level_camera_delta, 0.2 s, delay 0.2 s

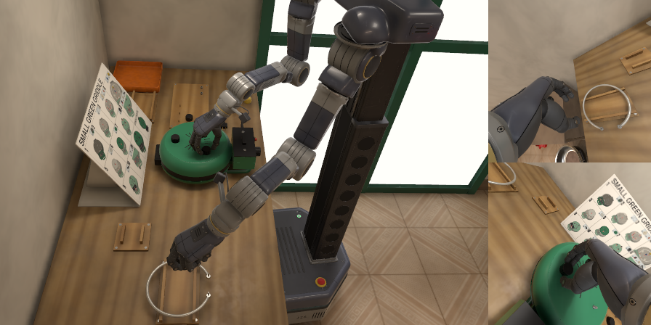R -46 967 1066, 1 100 0, -92 1 -40, 31, tips 15 24 124, 24 70 126, 6 69 126, -10 41 65, -22 39 59. L -52 884 582, 0 100 0, 95 0 32, 42, tips 15 -18 124, 23 -75 126, 6 -75 125, -10 -40 66, -21 -39 60. Base. Camera 1092, 5 69 72, 100 -8 0

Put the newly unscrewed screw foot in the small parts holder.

R498500499500596501501t500500501i500500500m500500500r500500501l500500500 L500500500500500500501t500500500i500500500m500500500r500500500l500500499 B500500500
